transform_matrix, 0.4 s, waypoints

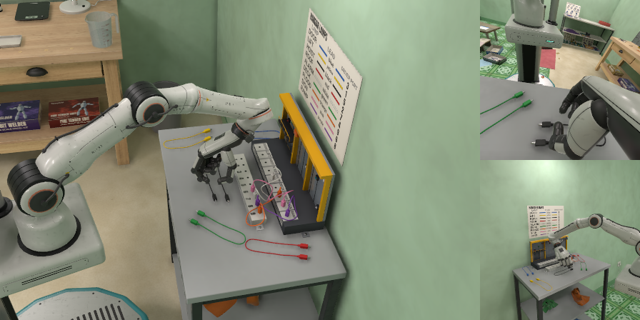R 598 61 845, -15 -29 -94, -84 54 -3, 10, tips 24 44 154, 25 89 157, 9 61 105, -14 57 94, -30 55 85. Base. Camera 66 -1074 2033, 37 66 -65, 89 -45 4
matrix: -0.514 -0.844 -0.152 0.598 -0.792 0.535 -0.294 0.061 0.330 -0.031 -0.944 0.845; gripper: 0.010; thumb: 0.024 0.044 0.154; index: 0.025 0.089 0.157; middle: 0.009 0.061 0.105; ring: -0.014 0.057 0.094; little: -0.030 0.055 0.085
base: 0.000 0.000 0.000

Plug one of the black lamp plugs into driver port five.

matrix: -0.148 -0.986 -0.082 0.599 -0.859 0.169 -0.484 0.067 0.491 -0.001 -0.871 0.842; middle: 0.009 0.062 0.105
